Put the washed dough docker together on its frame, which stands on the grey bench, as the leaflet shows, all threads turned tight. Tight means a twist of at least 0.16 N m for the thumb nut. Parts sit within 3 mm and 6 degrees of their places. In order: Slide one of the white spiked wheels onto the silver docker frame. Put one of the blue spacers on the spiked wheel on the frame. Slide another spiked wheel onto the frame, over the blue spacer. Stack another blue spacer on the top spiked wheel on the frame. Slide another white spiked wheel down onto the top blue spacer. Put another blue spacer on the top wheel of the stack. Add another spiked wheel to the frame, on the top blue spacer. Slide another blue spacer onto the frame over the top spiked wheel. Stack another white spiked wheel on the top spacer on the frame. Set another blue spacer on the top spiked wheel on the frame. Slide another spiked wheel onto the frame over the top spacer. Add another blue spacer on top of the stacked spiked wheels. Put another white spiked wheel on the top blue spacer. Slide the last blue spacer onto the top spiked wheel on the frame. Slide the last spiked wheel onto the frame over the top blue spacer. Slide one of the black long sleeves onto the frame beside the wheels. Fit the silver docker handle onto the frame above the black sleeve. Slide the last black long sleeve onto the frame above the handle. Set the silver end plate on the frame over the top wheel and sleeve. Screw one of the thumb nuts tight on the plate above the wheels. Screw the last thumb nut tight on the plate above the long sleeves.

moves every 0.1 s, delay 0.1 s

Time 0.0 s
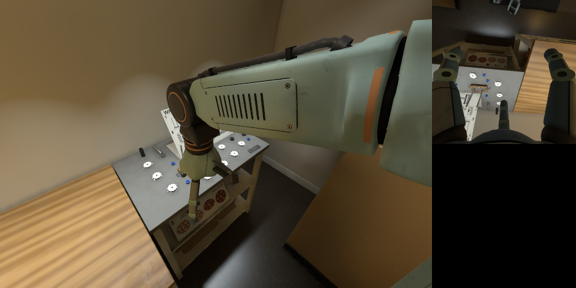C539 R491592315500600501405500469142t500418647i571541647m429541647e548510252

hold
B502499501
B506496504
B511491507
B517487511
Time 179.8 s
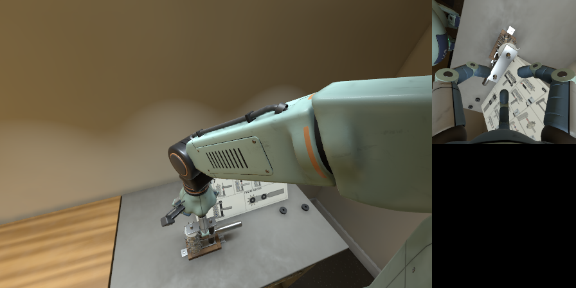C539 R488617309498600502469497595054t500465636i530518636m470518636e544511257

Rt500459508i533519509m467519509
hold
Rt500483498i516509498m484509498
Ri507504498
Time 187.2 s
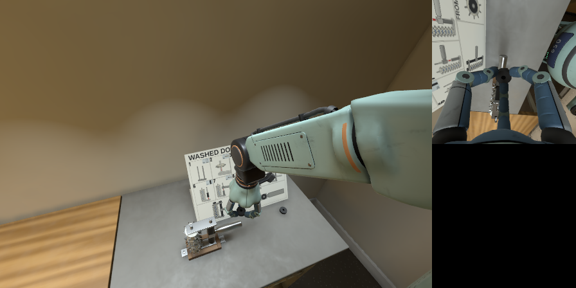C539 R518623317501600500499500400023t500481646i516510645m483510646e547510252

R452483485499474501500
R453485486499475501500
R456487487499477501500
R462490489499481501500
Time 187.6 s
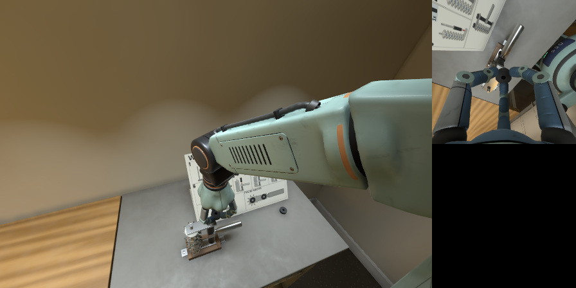C539 R495615309501600501541500409023t500481646i516510645m483510646e547510254

R468492491499484501500
R475494493499488501500t500515492i484489491m517487490
R482496495500491501500
R490498498500495501500
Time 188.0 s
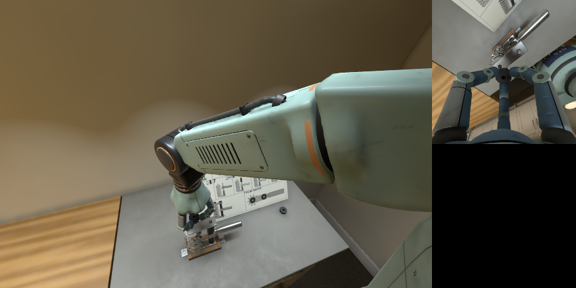C539 R483611306500600500560500420023t500480646i516510645m483509646e544511257

hold
hold
hold
hold
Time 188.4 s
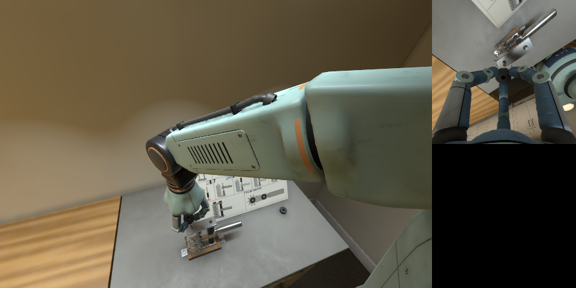C539 R481611305500600500562500422023t500480646i516509645m483509646e543511257

hold
hold
R501509499
R502517499
R501518499
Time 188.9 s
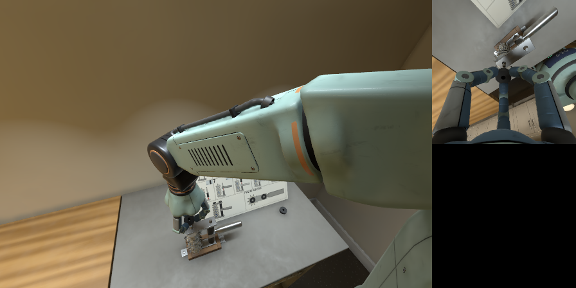C539 R481614305500600500562500421023t500480646i516509645m483509646e543511258

R500516500
R500513500
R500509500
R500505500
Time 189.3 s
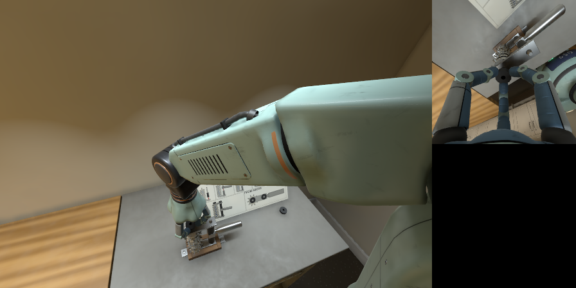C539 R481620305500600500562500421023t500480646i516509645m483509646e540512260

hold
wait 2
R500501500
R500503500
R500503500
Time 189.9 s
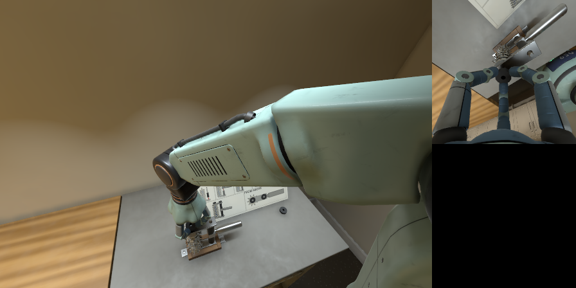C539 R481621305500600500562500421023t500480646i516509645m483509646e540512260

R500502500500504500500
R500502500500523500500
R500502500500543499500
R500502500500553499500
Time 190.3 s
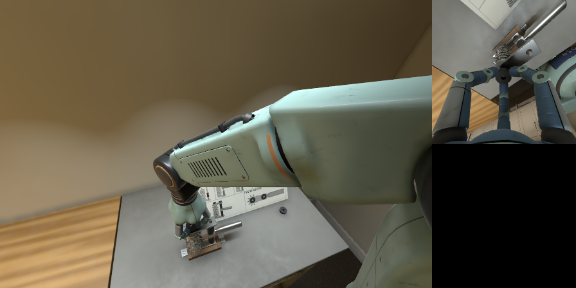C539 R481621305500600500550500414023t500480646i517509645m483509646e539512261

R500502500500556500500
R500502500500556500500
R500502501500556500500
R500502501500556499500
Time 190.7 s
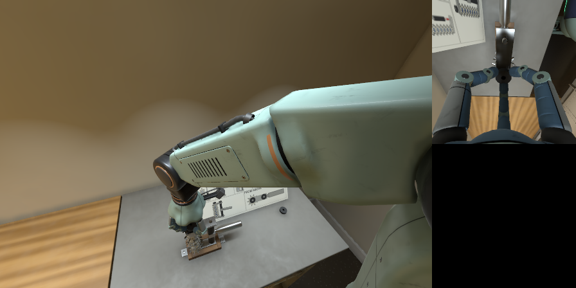C539 R481621305500600500473500404023t500481645i517509645m483509646e539512261

R501502500500556499500
R501502500500555500500
R501502501500556500500
R501502501500556500500
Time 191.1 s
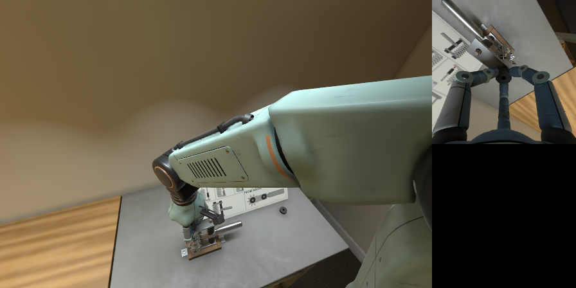C539 R481621305500600500411500454023t500481645i517509645m483510646e540512261

R501502501500555500500
R501502500500555500500
R501502500499556499500i484489491m516486490
R501502500499556499500
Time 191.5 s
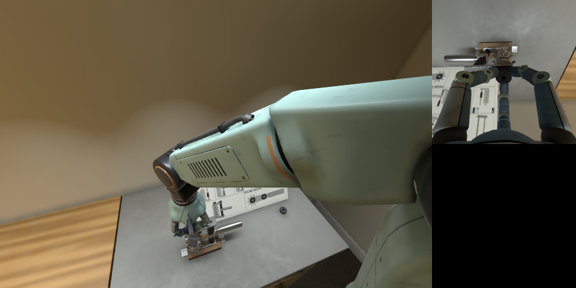C539 R481622305500600501410499543023t500481645i517510645m483510646e539512261

R501502500500556500500
R502502500500556500500
R502502500500557500500
R501502500500557499500
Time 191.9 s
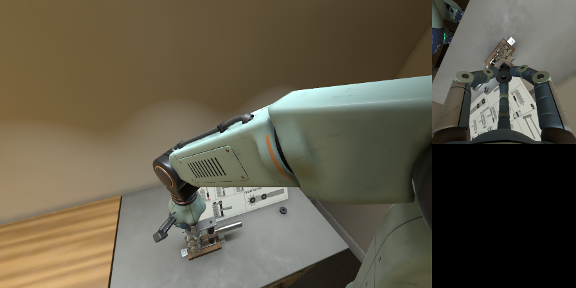C539 R481622305500600500460500592023t500481645i517509645m484510646e539512261

R501502500500556499500
R501502500500555500500
R501502500500556500500i483491491m514486490
R501502499500556499500
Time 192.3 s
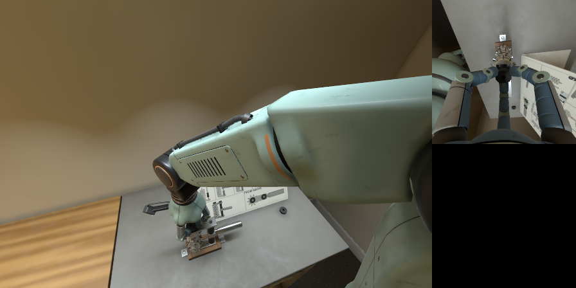C539 R481622305500600500550500587023t500480645i517509645m484509646e539512261

R500502499500556499500
R500502500500556500500
R500502500500556500500
R500502499500556499500
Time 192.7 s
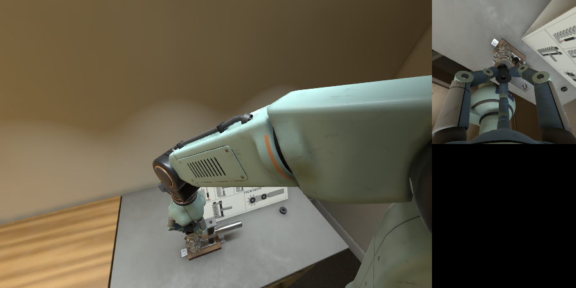C539 R481622305500600500595500532023t500480645i517509645m483509646e539512261

R500502499500552499500
R500502500500533500500
hold
hold
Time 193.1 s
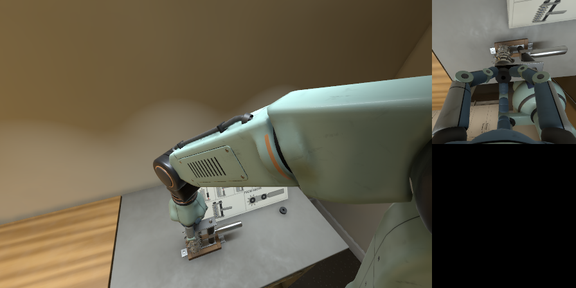C539 R481622305500600500594500465023t500480645i517509645m483509646e539512261

hold
Rt500508497i492495496m508493496
Rt500499500i499500500m501500500
Rt500498500i502501500m498501500
Rt500496500i503502500m497502500
Rt500496500i504502500m496502500
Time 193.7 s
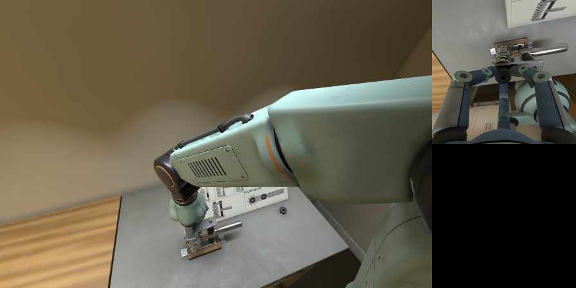C539 R482622305500600500593500463028t500477646i519511645m481510646e539512261

hold
Ri503502500m497502500
Rt500498500i503502500m497502500
R500499500500488500500t500498501i502502501
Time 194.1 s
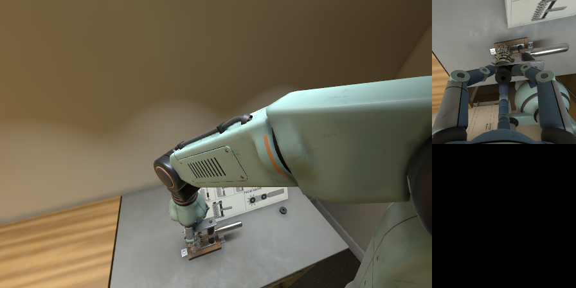C539 R482622305500600500593500463035t500474646i522512646m478512646e539512261

R500499500500466500500i502501501
R500500500500451500500
R500500500500446500500
R500500500500445500500
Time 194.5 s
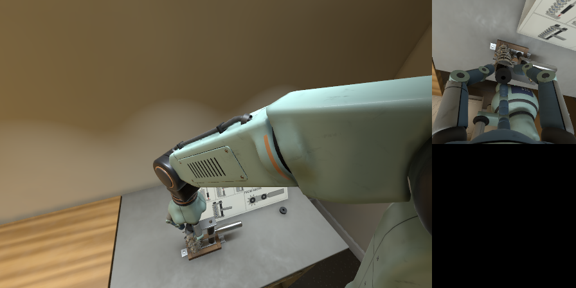C539 R482622305500600500599500515039t500472647i524514646m476513646e539512261

R500500500500445501500
R500500500499445501500m500501501
R500499500499444500500
R500500500500445500500
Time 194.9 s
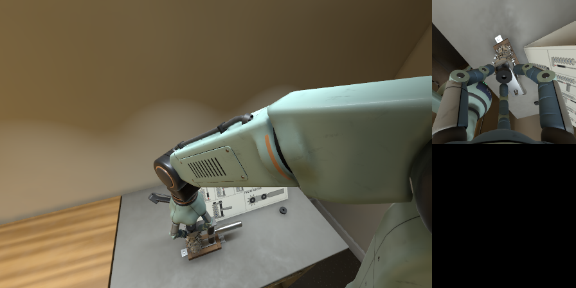C539 R482622305500600500556500583039t500472647i524514646m476514647e539512261

R500500500500445500500
R500500500500445500500
R500500500500445501500
R500500500500445501500
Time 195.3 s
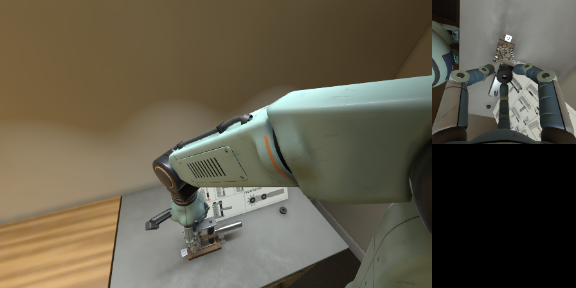C539 R482622305500600500477500597039t500472647i524514646m476514647e539512261

R500499500500445500500
R500500500500445500500
R500500500500445500500
R500500500500445500500
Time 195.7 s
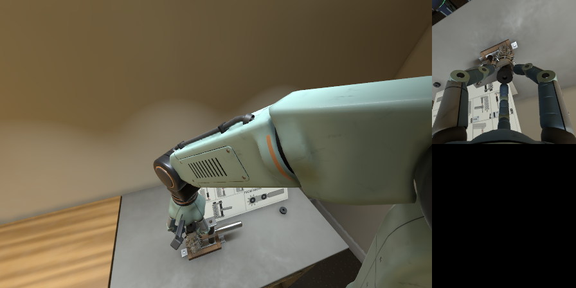C539 R482622305500600500413499549039t500472647i524514646m476514647e539512261

R500500500500446500500
R500500500500445500500
R500500500500445500500
R499499500500445500500
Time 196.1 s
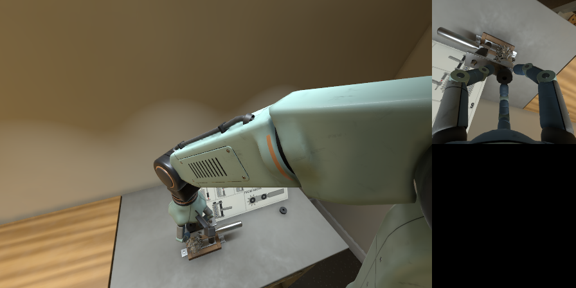C539 R482622305500600500408500460039t500472647i524514646m476514647e539512261

R500499500500445500500
R500500500500445500500
R500500500500445500500
R500500500500445500500
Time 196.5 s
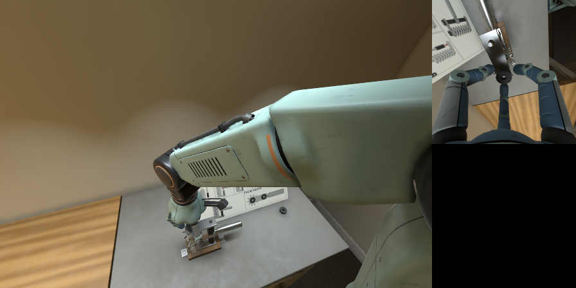C539 R481622305500600500457500410039t500472647i524514646m476514647e539512261

R500500500500444500500
R500500500500445500500
R500500500500445500500
R500500500499457500500
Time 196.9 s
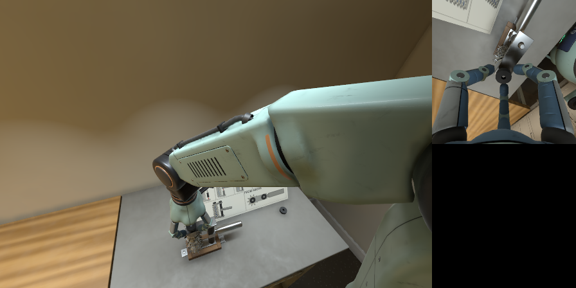C539 R481621305500600500537500407039t500472647i524514646m476514647e539512261

R500500500499478500500
hold
hold
Rt500506500i495497500m506496500
Rt500512500i490494500m511493500
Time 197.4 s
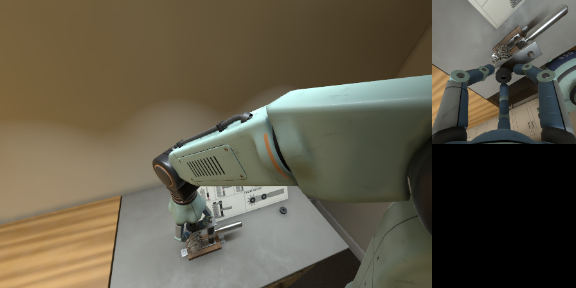C539 R481621305500600500562499422039t500472647i524514646m476514647e539512261

Rt500512500i490494500m511493500
Rt500504500i497499500m502499499
Rt500505496i494497496m509495494
Rt500512492i486492490m517490488
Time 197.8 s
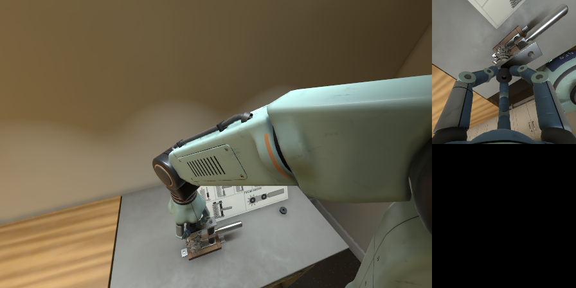C539 R481621305500600500562500422025t500480648i518510648m482511648e539512261

R500500500500504500500t500516491i481489488m522487486
R500500500501523500500i482491489m520488488
R500500499501543500500t500512494i486493492m516490490
R501499499500553500500t500509496i488496495m512491493
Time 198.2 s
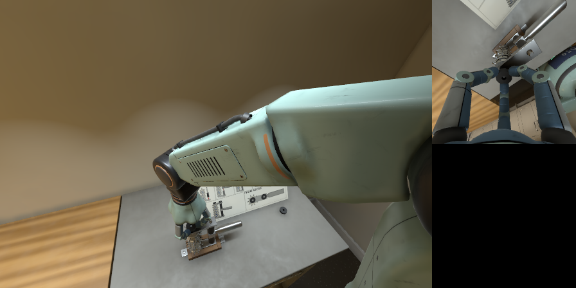C539 R481622305500600500550500414022t500481646i517508645m483511646e539512261

R500499500500555500500t500511495i486495493m514489492
R500500500500555500500t500513494i483494492m516488490
R500500500500555500500t500515493i481493490m518487489
R500499500500555499500
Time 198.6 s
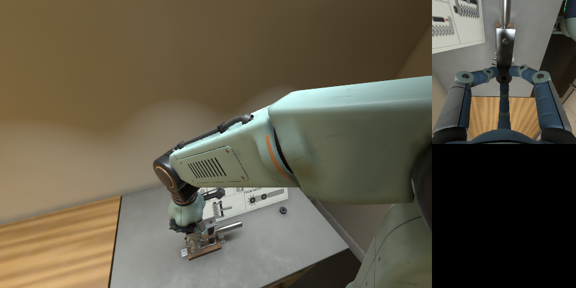C539 R482622305500600500473500404023t500481646i517508645m483510646e539512261

R500499500500555499500
R500500500500555500500t500514493m518486488
R500500500500555500500
R500499500500555499500
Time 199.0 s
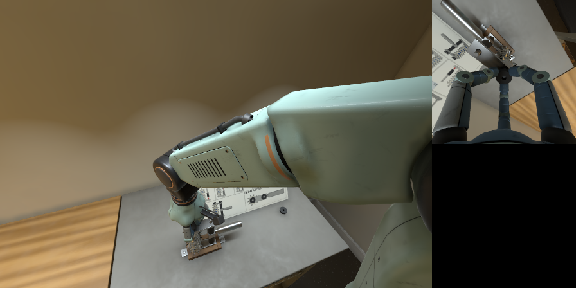C539 R482622305500600500411500455022t500481646i517509645m483510646e539512261

R500499500500555499500
R500500500500555500500
R501500500500555500500
R501499500500555500500
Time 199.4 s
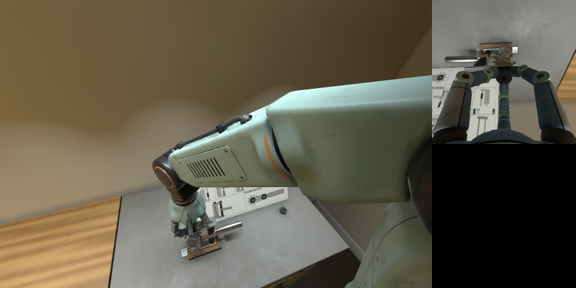C539 R481622305500600500406500534022t500481646i517509645m483510646e539512261

R500499500500555499500
R500500500500555499500
R500500500500555500500
R501500500501555500500
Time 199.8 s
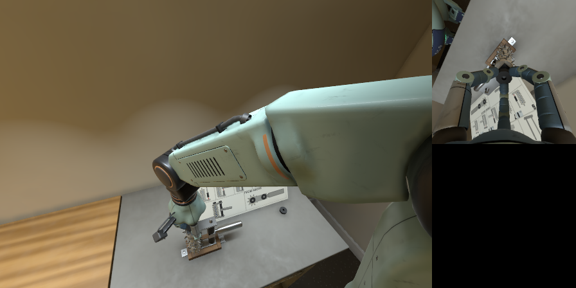C539 R481622305500600500461500592022t500481646i517509645m483510646e539512261

R501499500500556499500
R501500500500556500500
R500500500500555500500
R501500499500554499500i481494490m518486489
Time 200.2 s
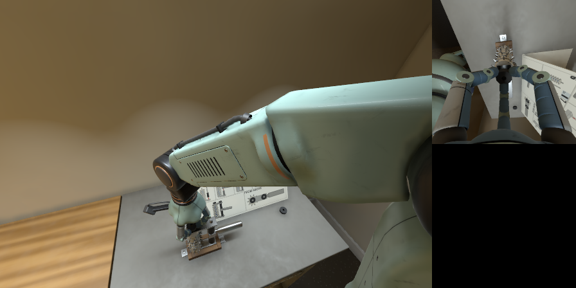C539 R481622305500600500542500591022t500481646i517509645m483510646e539512261

R500500500500555499500
R500500500500555500500
R501500500501555500500
R501499500501556499500
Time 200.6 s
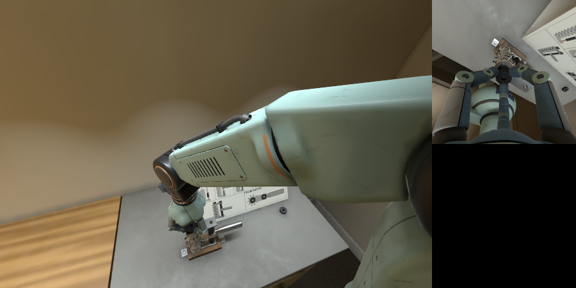C539 R481622305500600499595500532022t500481646i516509645m482510646e539512261

R500499500500552499500
R500500500500532500500
hold
Rt500512494i486496493m516488490
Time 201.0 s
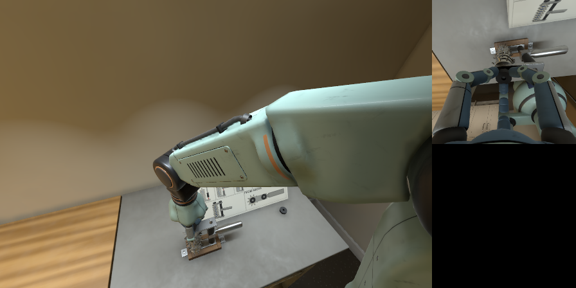C539 R482622305500600500593500464022t500481646i516509645m482509646e539512261

R500499500500500500500t500509495i489497495m513490492
Rt500507497i492498497m510492495
Rt500503499i497499499m504497498
Rt500499500i501500500m499500500
Rt500497500i502501500m498501500
Rt500496500i504503500m496502500
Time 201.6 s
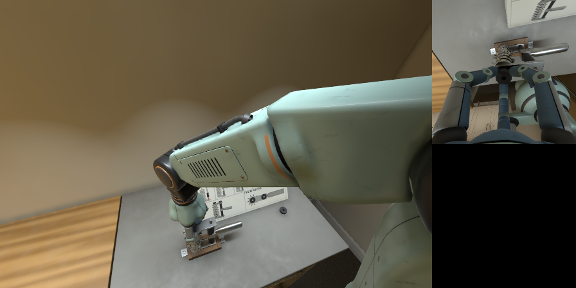C539 R481622305500600500593500463027t500478646i518510645m480510647e539512261

Rt500494500i506504500m495504500
Ri505504501m496503500
hold
R500500500500496500500
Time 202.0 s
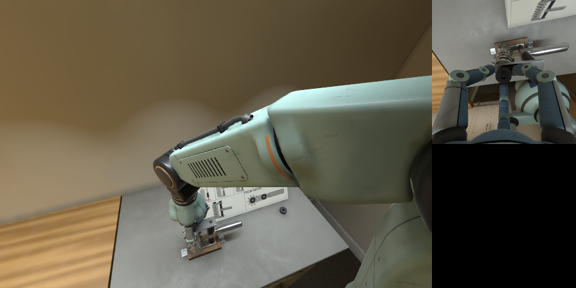C539 R481622305500600500593500463038t500473646i523513646m476513646e539512261

R500500500500477500500
R500500500500457500500
R500500500500447500500i501500500
R500500500500446500500
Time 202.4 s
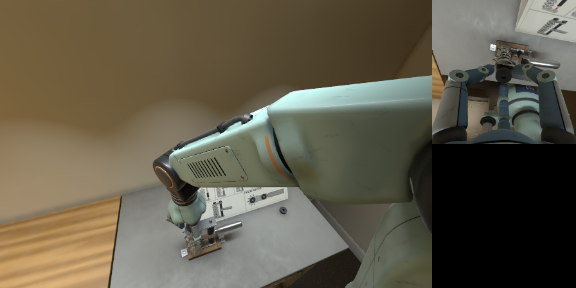C539 R481622305500600500600500505039t500472646i523514646m476514646e539512261

R500500500499445500500
R500500500499445501500
R500500500500446501500
R500500500500445500500
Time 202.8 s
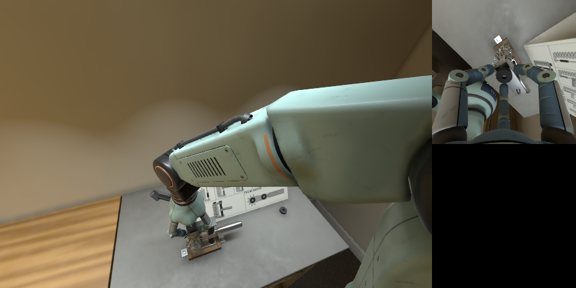C539 R481622305500600500564500576040t500472646i524514646m476514646e539512261

R500500500500444500500
R500500500500445500500
R500500500500446500500
R500500500499445500500
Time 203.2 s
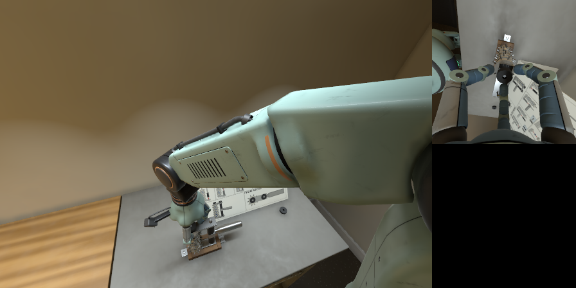C539 R482622305500600500487500599040t500472646i524514646m476514646e539512261

R500500500499445500500
R500500500500445501500
R500500500500445501500
R500500500500445500500
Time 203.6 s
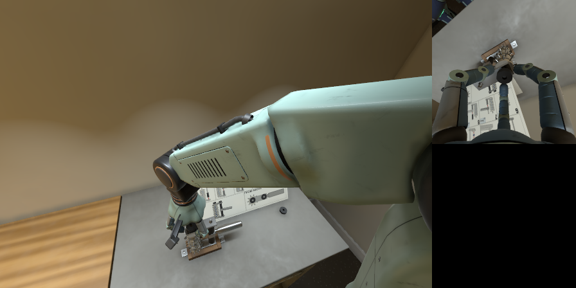C539 R481622305500600500419500558040t500472646i524514646m476514646e539512261

R500500500500445500500
R500500500500445500500
R500500500500445500500
R500500500500445500500
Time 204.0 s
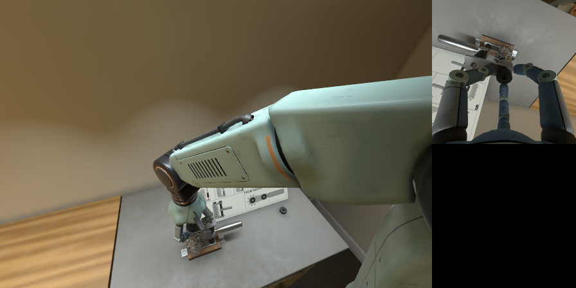C539 R482622305500600500402500479040t500472646i524514646m476514646e539512261

R500500500500446500500
R500500500500445500500
R500500500499445500500
R500499500499445500500
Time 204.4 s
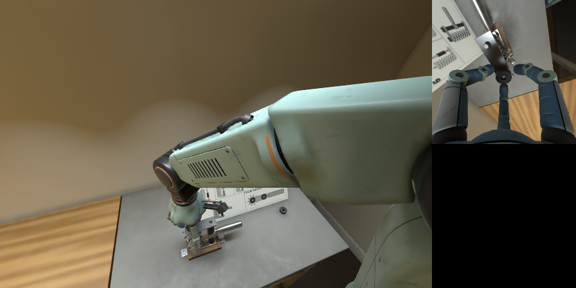C539 R481622305500600500448500414040t500472646i524514646m476514646e539512261

R500499500500445501500
R500500500500445501500
R500500500500445500500
R500500500500449500500
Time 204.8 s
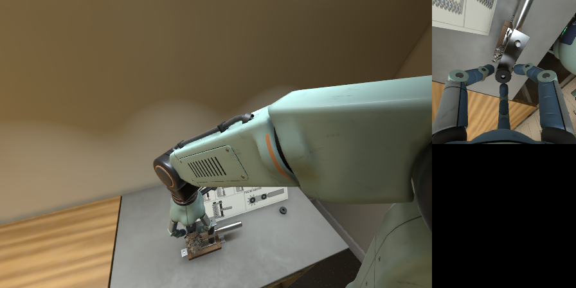C539 R481622305500600500527500404040t500472646i524514646m476514646e539512261

R500500500500467500500
hold
R500500500500498500500
hold
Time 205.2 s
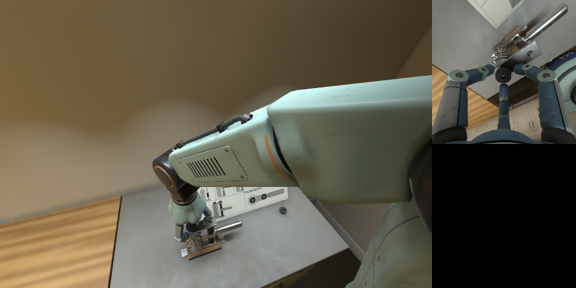C539 R481622305500600500562500421040t500472646i524514646m476514646e539512261

hold
Rt500505500i495497500m505497500
Rt500511500i490494500m510494500
Ri490494500m510494500
Rt500510500i491495500m509495500
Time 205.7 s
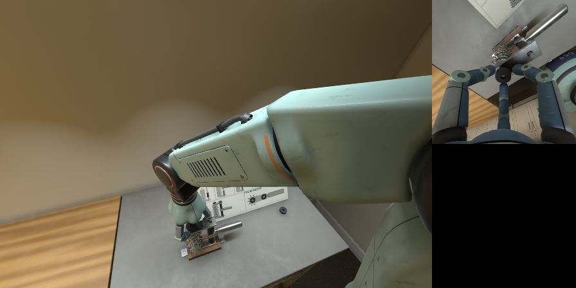C539 R481622305500600500562500422031t500477646i521512647m479512647e539512261

Rt500503498i496498497m506497496
Rt500509494i488493492m514492491
Rt500515490i481489486m521488485
Rt500510495i488493493m514492492
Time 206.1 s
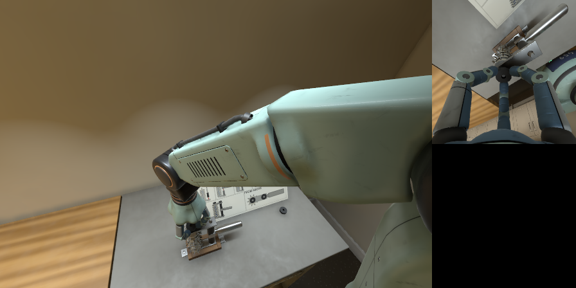C539 R481622305500600500562500422024t500479647i517509646m482510647e539512261

R500499500500504500500i489494494m513493493
R500500500500523500500
R500501500500543500500m512492493
R501500500500553500500
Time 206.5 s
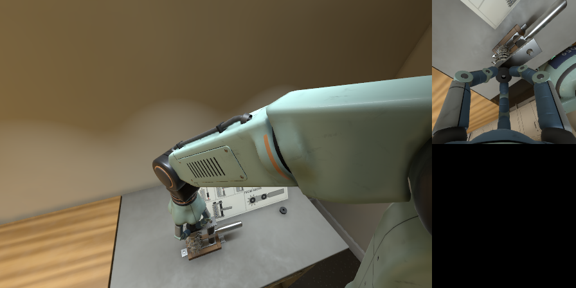C539 R481622305500600500550500414023t500479646i517509646m483510646e539512261

R501500500501555500500t500511495i486493493m514490492
R501500500501556499500t500513494i484492491m516489490
R500500500500555499500t500515493i482491490m518488489
R500501501500555500500
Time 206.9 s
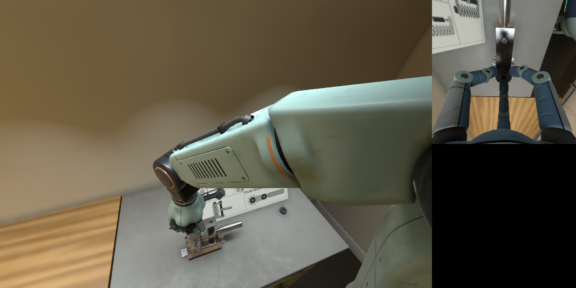C539 R481622305500600500472500404023t500480645i517509645m483509646e539512261

R500500501500555500500
R501500500500555500500i482490490
R501500500500555500500
R501500500500555499500
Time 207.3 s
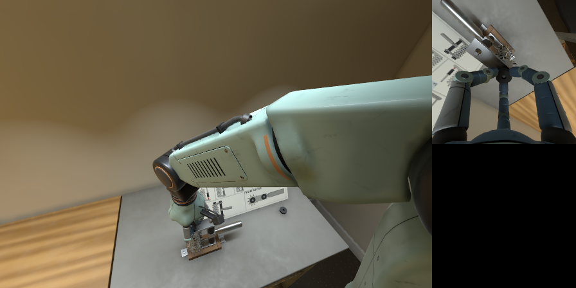C539 R481622305500600500411500455023t500480645i516510645m483509645e539512261

R500500500500556499500
R500500500500555500500
R501500500500555500500
R501500500500555500500
